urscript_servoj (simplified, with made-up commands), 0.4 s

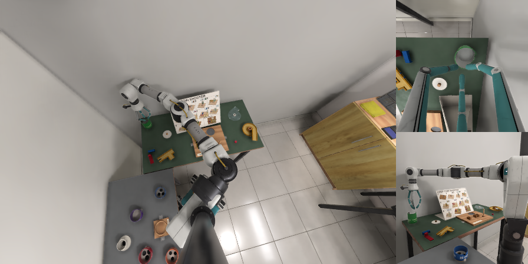R joints 92 19 -91 32 -88 90 -103, 748 -188 134, -1 1 -100, 42 -91 -2, 22, tips 0 -17 200, 15 9 200, -15 9 199. Torso joints 346. Base. Head -48 64. Camera 57 -53 1049, 29 -32 -90, -74 -67 0
servoj([1.6106, 0.3342, -1.5924, 0.5502, -1.5410, 1.5641, -1.7912])
rq_move(223)
set_thumb([0.000, -0.017, 0.200])
set_index([0.015, 0.009, 0.200])
set_middle([-0.015, 0.009, 0.199])
set_torso([0.346])
set_base([0.000, 0.000, 0.0000])
set_head([-0.8385, 1.1179])

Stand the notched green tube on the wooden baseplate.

servoj([1.5852, 0.1793, -1.5968, 0.2624, -1.5486, 1.5361, -2.0091])
set_middle([-0.015, 0.009, 0.200])
set_base([0.000, 0.000, 0.0001])
set_head([-0.8361, 1.1175])
